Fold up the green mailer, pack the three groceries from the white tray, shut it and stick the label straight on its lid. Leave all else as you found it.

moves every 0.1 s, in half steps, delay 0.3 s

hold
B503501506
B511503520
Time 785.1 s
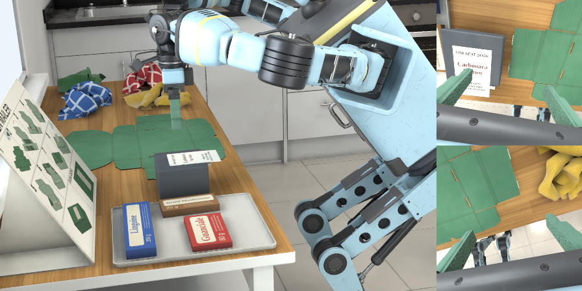C520 R463606735500600501493499600110e510562795 L468613606500600500493500600110e528569557

B519505535
B522506540
B517505531
hold
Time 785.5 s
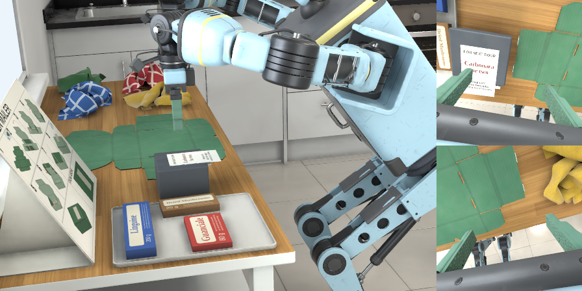C520 R454606724500600500486500599110e500562789 L469613595500600500486500599110e531569552

hold
hold
hold
hold
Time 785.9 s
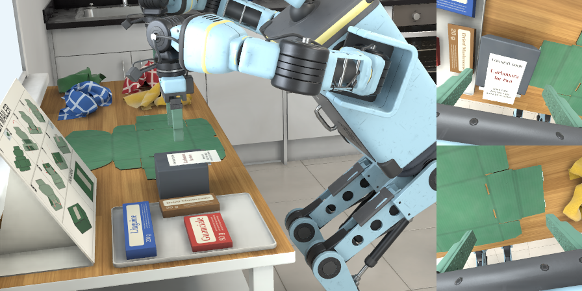C520 R450606717500600501482499598110e490562781 L470613589500600500482500598110e534569547

hold
hold
hold
hold
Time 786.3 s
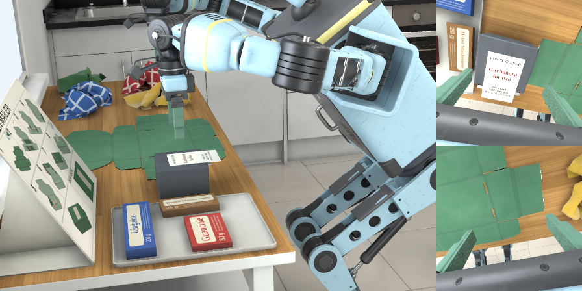C520 R450606717500600501482499598110e490562782 L469613589500600500482500598110e534569547

R462526492496500499460 L466512537503500500460
R425552484493500499460 L434524573504500501460
R406566481491500498460 L419534591504500501460
R406564481493500499463e466530453 L420532589506500502463e427508575
R410562479492500501500e467530446 L420530589507500504500e428508580
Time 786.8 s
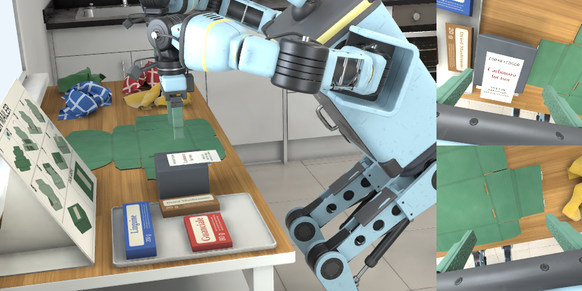C520 R445609716501600499482501598094e487565779 L465614594500600501482499598095e527570553

R416556482492502501500 L421530588507500504500e432512584
R445538491 L420532589506502502500
R480514496 L425528583506502502500
L455516554
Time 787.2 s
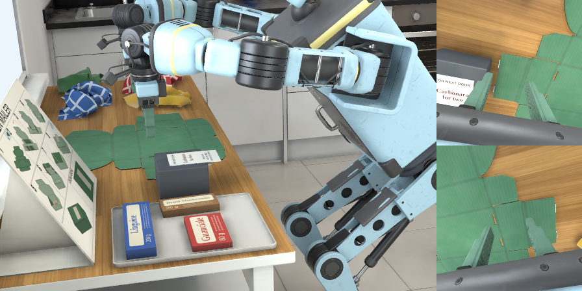C520 R426623712502600493482507598050e480572767 L448621613499600505482495598050e511572570

L485506518
hold
hold
hold
